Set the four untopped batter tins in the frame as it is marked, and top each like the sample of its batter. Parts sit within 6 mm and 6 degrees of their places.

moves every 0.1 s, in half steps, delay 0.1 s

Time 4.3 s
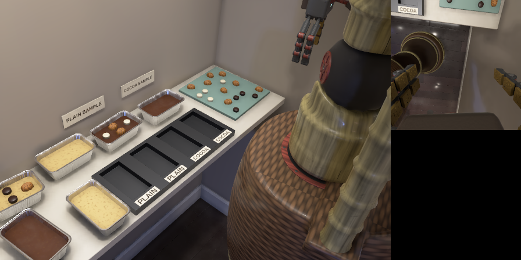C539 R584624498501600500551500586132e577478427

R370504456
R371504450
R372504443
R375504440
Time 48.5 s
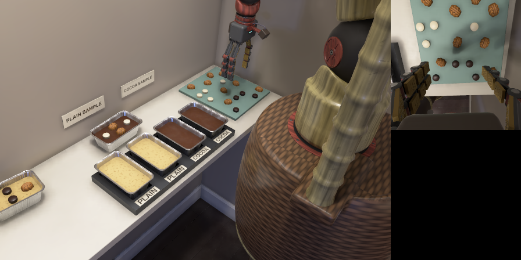C539 R545665542499600499563501577097e560510483

hold
hold
R500498497
R497500500500502500468
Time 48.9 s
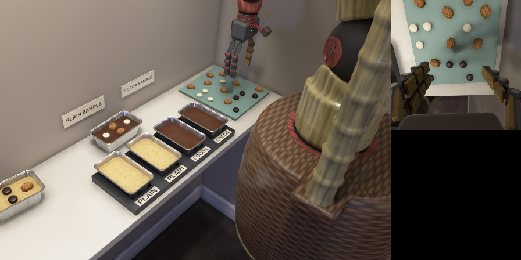C539 R547665544500600500563500577097e561510483

R482506501500512500500
R462512504500524500500
R435526505500540500500
R414534509500554500500
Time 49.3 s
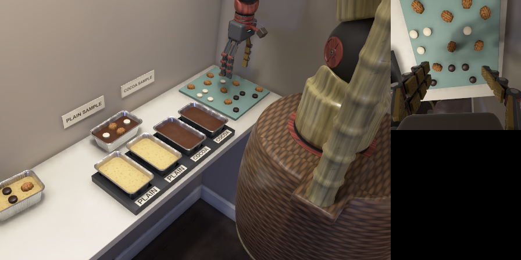C539 R543667545500600500570501571093e559513485

R402540511500562500500
R401540513503564500500
R409538510501562501500
R421532507501554501500
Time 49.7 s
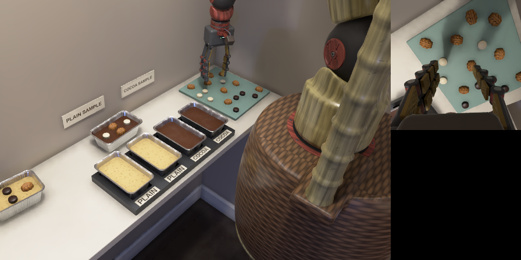C539 R524675548501600499593499536065e547522488

R442522506501540501500
R460514502503528503500
R480504500503514503500
hold
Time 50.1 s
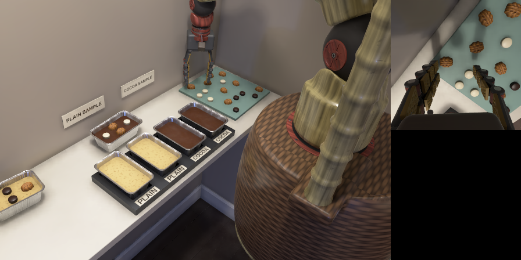C539 R511682550501600500600499506065e539530490

hold
hold
hold
hold
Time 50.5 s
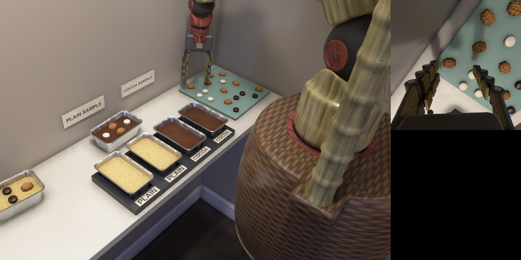C539 R510682550500600500600500504065e539530490

R500498497
hold
hold
R500496497
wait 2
R500504497
R503514497
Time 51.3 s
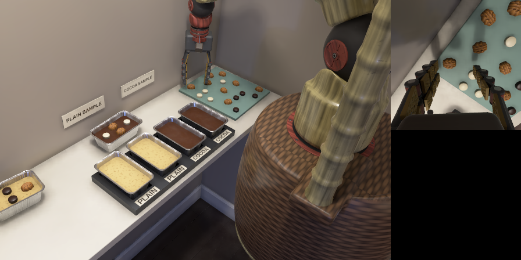C539 R510682550500600500600500504065e538530490

R503524497
R501526499500500500500
R499518499
R500510497
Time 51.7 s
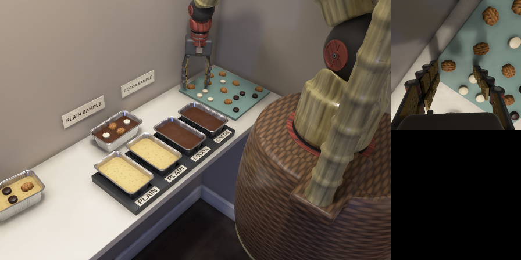C539 R510687550500600500600500504065e538534491

hold
hold
hold
R500496497500500500461
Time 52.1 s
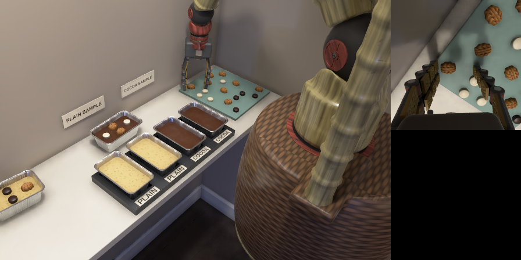C539 R510689550500600500600500504065e538535492

hold
hold
hold
hold
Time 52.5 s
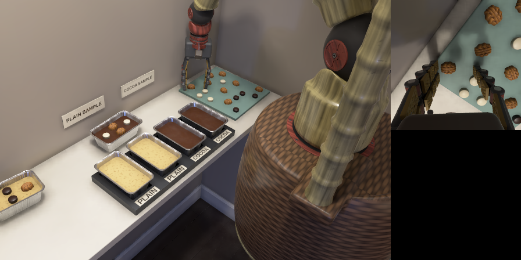C539 R510689550500600500600500504065e538535492

hold
hold
hold
hold
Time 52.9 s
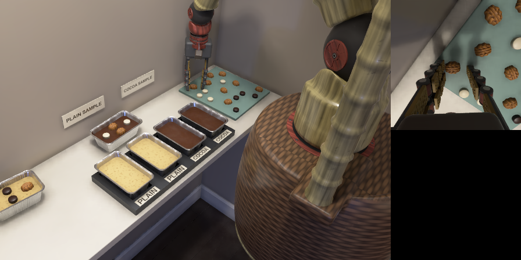C539 R510689550500600500600500504037e538535492

hold
hold
hold
R500482497
R501464496
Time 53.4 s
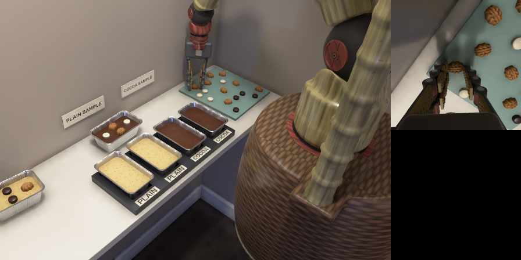C539 R510689550500600500600500504028e538535492

R503442483500506500500
R506434460500512500500
R509442427500528500500
R514462394500542500500
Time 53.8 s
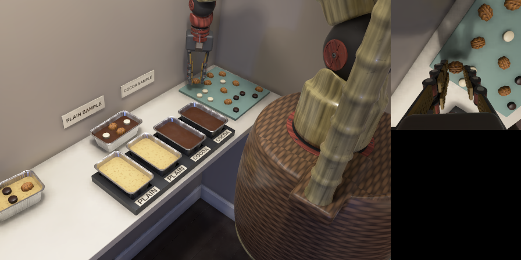C539 R510679547500600500600500500028e539526488

R516478379500548500500
R516484376500550500500
R516492379497550500500
R517498383497548500500
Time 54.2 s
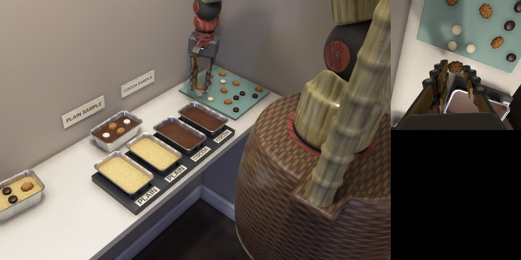C539 R513673524500600501595501468028e540513476

R515502396497542500500
R514502411497534500500
R508500434499526501500
R506500455500518500500
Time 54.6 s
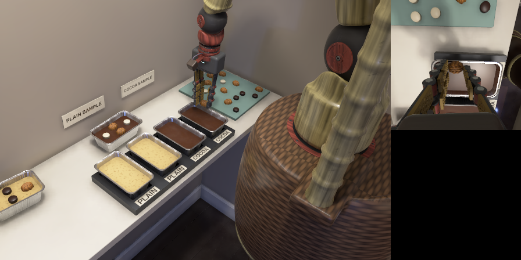C539 R516674502500600500580500441028e539508467

R505500476
R503498492497502500500
hold
hold
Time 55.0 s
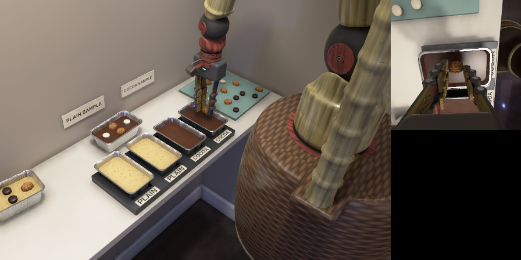C539 R517674496500600500575500434028e538507465

R501506499500502500500
R501516499500504500500
R501524499500504500500
R501524499
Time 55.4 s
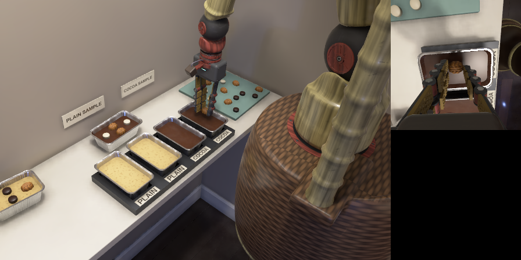C539 R517676496500600500574500433028e538508466

R501518499
R500510500501500501506
hold
hold
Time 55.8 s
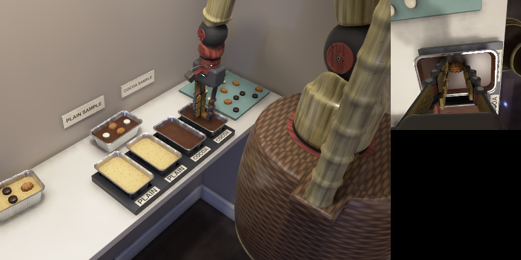C539 R517681496500600500574500432028e536512468

hold
hold
hold
R501498499
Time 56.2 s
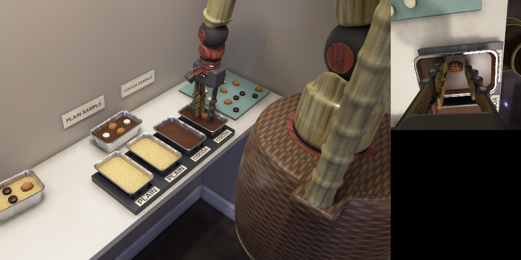C539 R517681496500600500574500432034e536512468

hold
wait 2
R501480499
R501462499500498500500
R504450510500490500500
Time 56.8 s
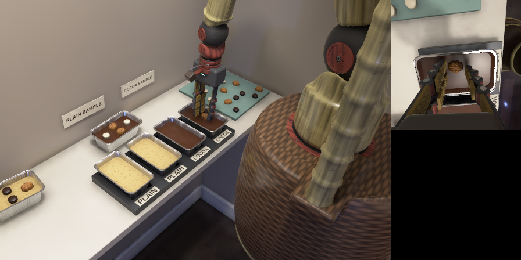C539 R517679496500600500574500432034e537511467

R507452524500480500500
R511470543500462500500
R513490560500444500500
R516506568500436497500
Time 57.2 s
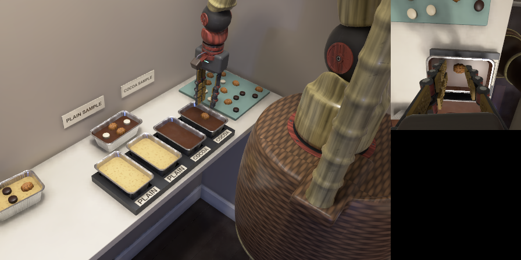C539 R519671502499600500586500449034e541506466

R515510569501436499500
R515514567501436499500
R516518565500436500500
R516526565500436500500
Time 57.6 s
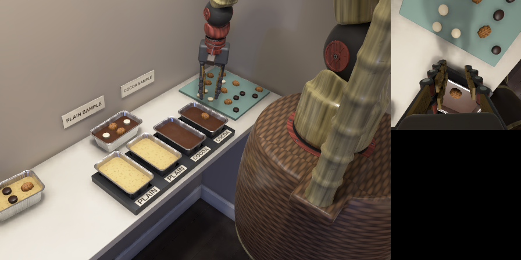C539 R521674518500600500600500493034e543510474

R516532562503440500500
R511528551503454500500
R508520531503468500500
R504508513503484500500
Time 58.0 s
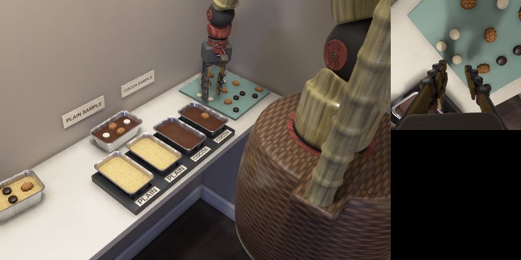C539 R524681530500600499595500531034e545519482

hold
hold
R500496497500500500500
hold
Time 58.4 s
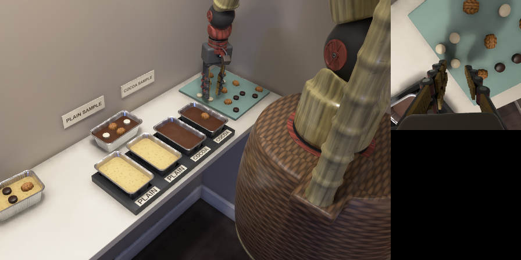C539 R524682531500600500594500535034e545520483

R500502497
R500510497
R500518497
R500524497
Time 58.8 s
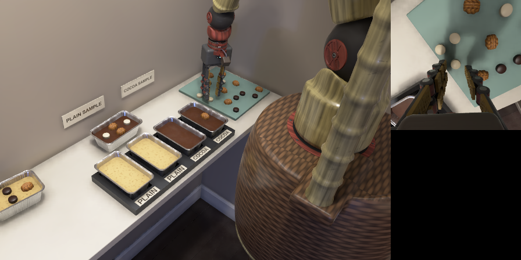C539 R524684531500600500594500535034e545522484

R500524497
R500516497
R500504497
hold
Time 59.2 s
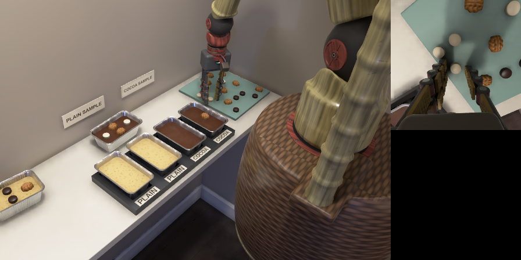C539 R524689531500600500594500535034e544526486

hold
hold
R500498497500500500484
hold
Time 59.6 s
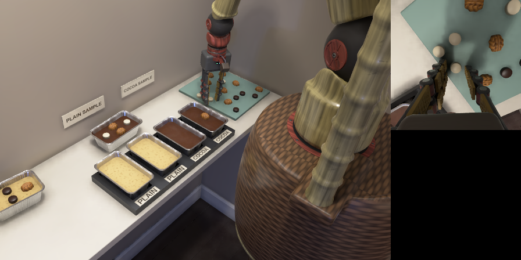C539 R524689531500600500594500535034e544526486

hold
hold
hold
hold
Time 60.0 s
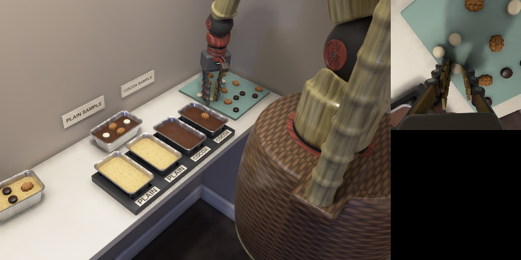C539 R524689531500600500594500535021e544526486

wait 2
R501480499
R501462496
R496442490500498500500
R490436476500492500500
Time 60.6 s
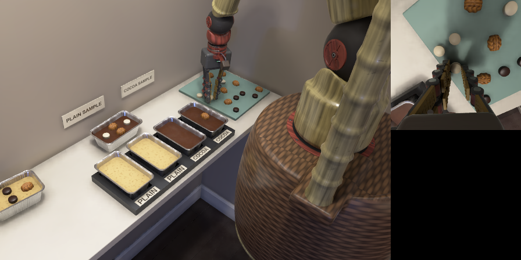C539 R524685531500600500594500535021e544523485

R474442450500476500500
R460458422500462500500
R452478407500456500500
R452492407500456500500
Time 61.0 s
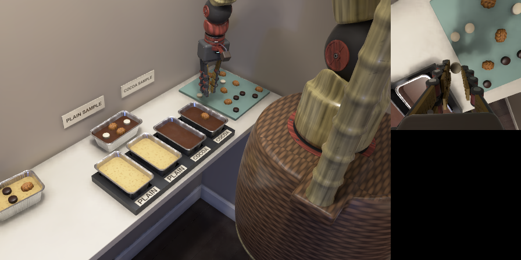C539 R520675521500600500587500549021e542513476

R460498419499460499500
R468500433500466500500
R475500452499476501500
R483498466499484501500
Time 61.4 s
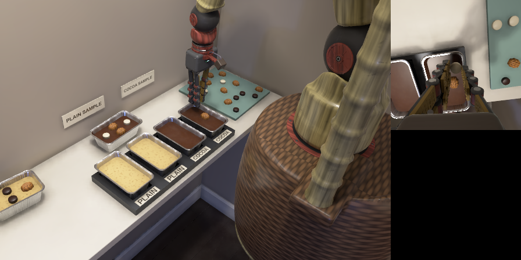C539 R511674505501600501569499572021e536509467

R493498482499492501500
hold
hold
hold
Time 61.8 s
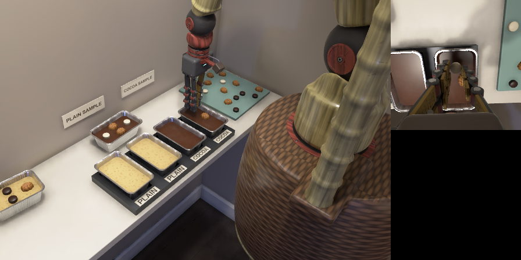C539 R508674500500600500564500577021e534509465

hold
R501496499
hold
R503496500
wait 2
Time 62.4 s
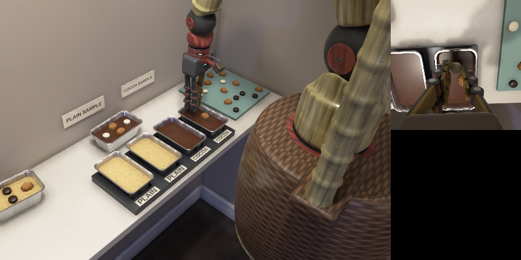C539 R508674500500600500564500577021e534509466

hold
R500506497
R500514497
R500524497
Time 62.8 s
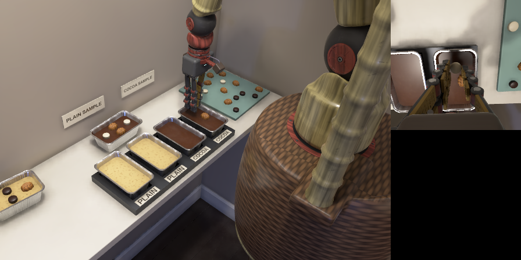C539 R508675500500600500564500577021e534509466

R500526500
R501522499
R501510499500500500506
R501500499
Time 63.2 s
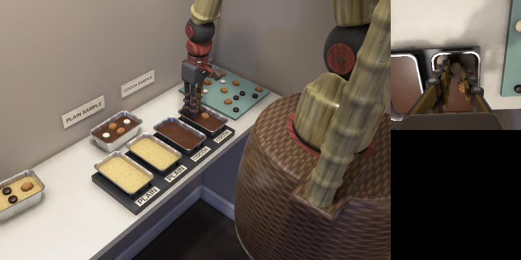C539 R508681500500600500564500577021e532514468

R501498499
hold
hold
hold
R501480499
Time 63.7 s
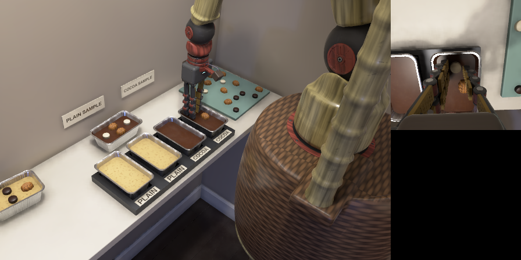C539 R508681500500600500564500577027e532514468

R501460501500498500500
R503444511500494500500
R505446528500486500506
R509468561500466500500
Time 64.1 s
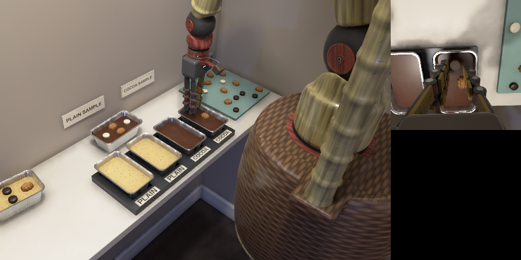C539 R508675501500600500562500578027e534509466

R513498591500448500500
R514520606500442500500
R514530606501442499500
R514534592501448499500
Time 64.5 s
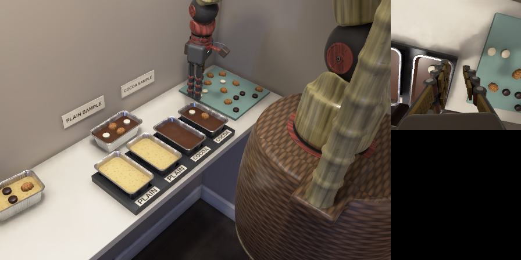C539 R510673518500600499535501594028e538512474

R512534575503458500500
R508526554503470500500
R505518534503478500500
R503508517
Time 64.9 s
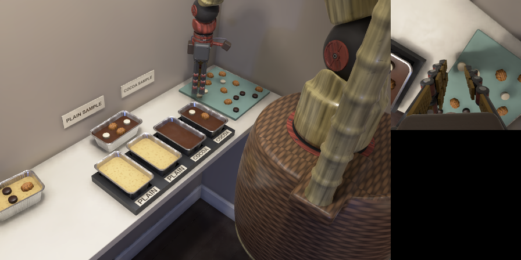C539 R512680535500600499504501600033e539522484

hold
hold
hold
hold
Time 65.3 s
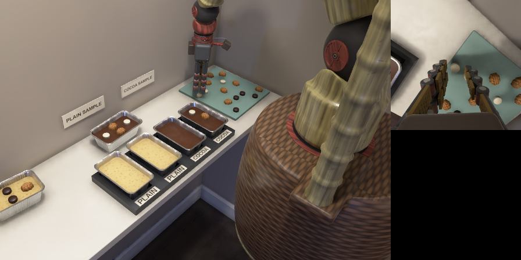C539 R513682538500600500499500600033e539524485

hold
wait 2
R499496496
hold
hold
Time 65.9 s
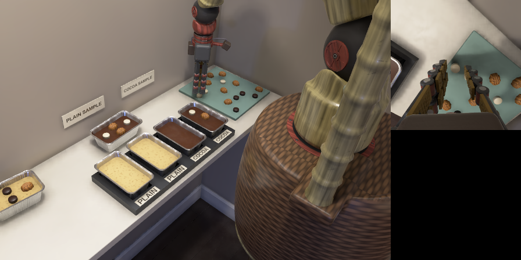C539 R513682537500600500499500600033e539524485

hold
R501506496
R501516496
R501524496500498500500
R499526499
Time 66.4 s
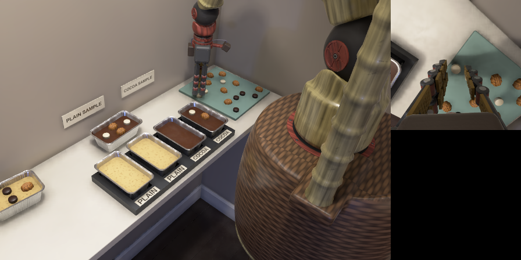C539 R513684537500600500499500600033e539526486

R499520499
R500510497
hold
hold
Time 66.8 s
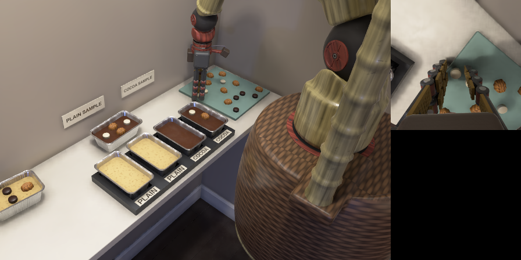C539 R512689537500600500498500600033e538530487

hold
R500496497500500500486
hold
hold
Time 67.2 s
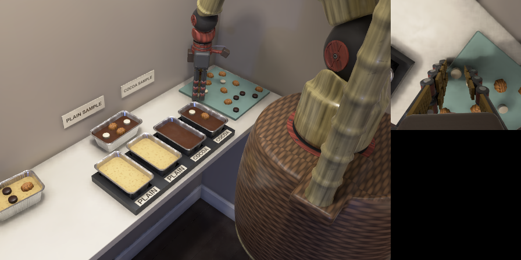C539 R513689537500600500498500600033e538530487

hold
hold
hold
hold
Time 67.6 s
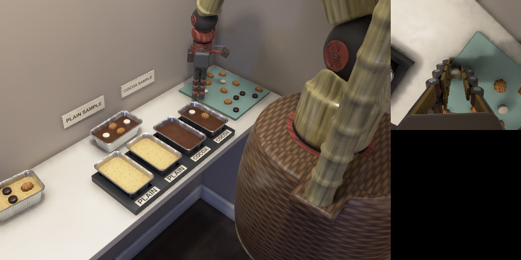C539 R513689537500600500498500600021e538530487

hold
R500482497
R501462496
R502438490
R505426476500504500500
R512438444500522500500
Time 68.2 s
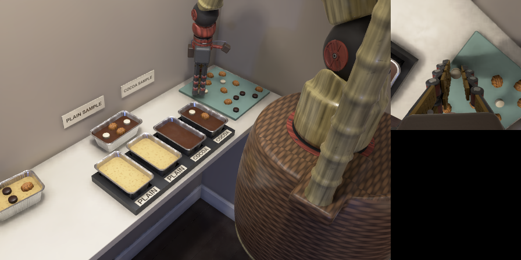C539 R513682537500600500498500600021e539524485

R518460410500540500500
R524482387499548499500
R524492382499548499500
R524500382497548500500
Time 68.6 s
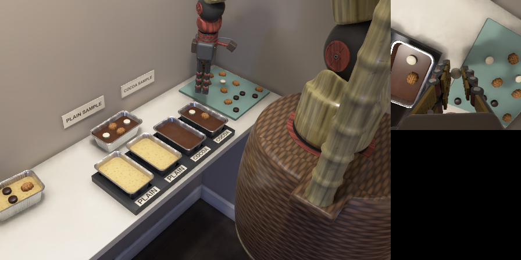C539 R516673521500600501522499598021e541512475

R524500387499546501500
R523500400499540501500
R518502415499534501500
R512502438499524499500
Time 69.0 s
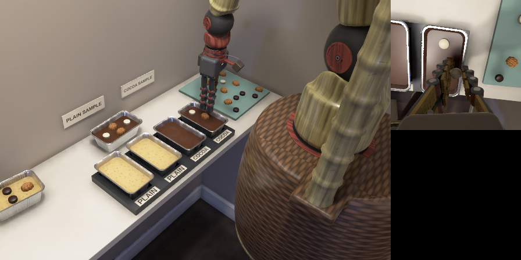C539 R521673498500600501552499585021e541506465

R510500459499516499500
R506500477497508500500
R503498492499504501500
hold
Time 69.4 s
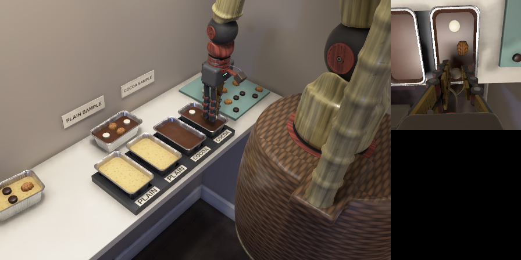C539 R523674488500600500563500578021e540505462

hold
hold
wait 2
R503498500
hold
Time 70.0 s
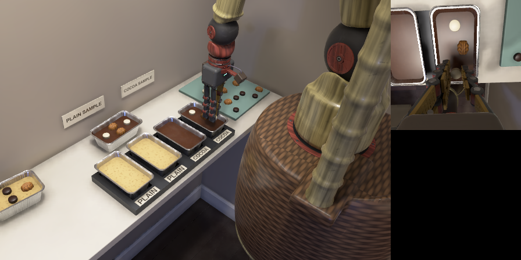C539 R523674488500600500563500577021e540505462

hold
hold
R501506499
R503514497
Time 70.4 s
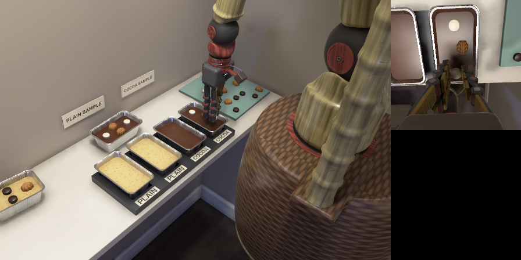C539 R523674488500600500563500577021e541505462

R503524497
R501526499
R501520499
R501510499500500500506
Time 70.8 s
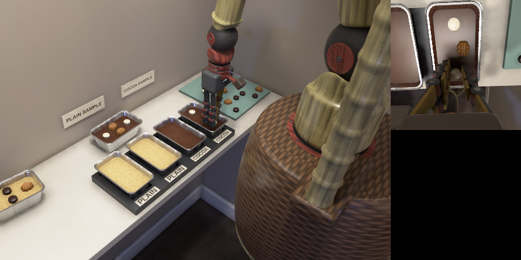C539 R523680488500600500563500577021e539509465

hold
hold
hold
R501498499
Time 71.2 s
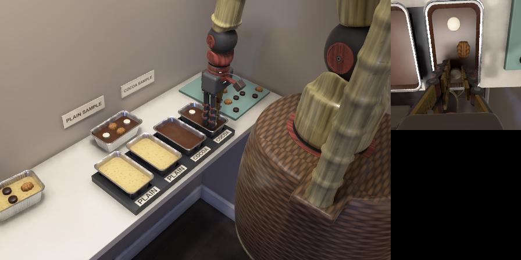C539 R523681488500600500563500577021e538510465

hold
hold
hold
R501480499
R503462500
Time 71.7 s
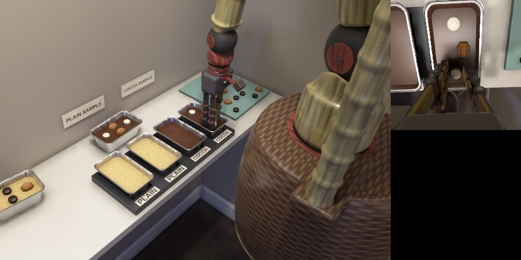C539 R523681488500600500563500577027e538510466

R504448513500492500500
R510450530500482500514
R516468565500464500500
R526492595500450500500
